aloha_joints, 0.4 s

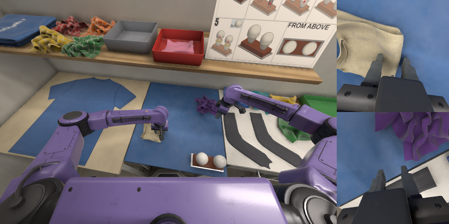R joints 87 62 72 97 -70 -83 1, 502 -327 67, 0 0 -100, 86 -51 0, 34. L joints 66 29 85 104 -85 -99 108, 403 54 18, 0 6 -100, -4 -100 -6, 40. Torso joints 753. Base. Head 0 57. Camera 120 0 696, 54 0 -84, 0 -100 0
[1.158, 0.498, 1.476, 1.824, -1.482, -1.735, 1.878, 0.43, 1.524, 1.079, 1.257, 1.692, -1.220, -1.448, 0.013, 0.36, 0.753, 0.000, 0.000, 0.000, 0.000, 1.001]

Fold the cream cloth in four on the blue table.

[1.141, 0.500, 1.477, 1.811, -1.500, -1.723, 1.862, 0.40, 1.523, 1.077, 1.258, 1.689, -1.219, -1.448, 0.011, 0.36, 0.753, 0.000, 0.000, 0.000, 0.002, 1.002]
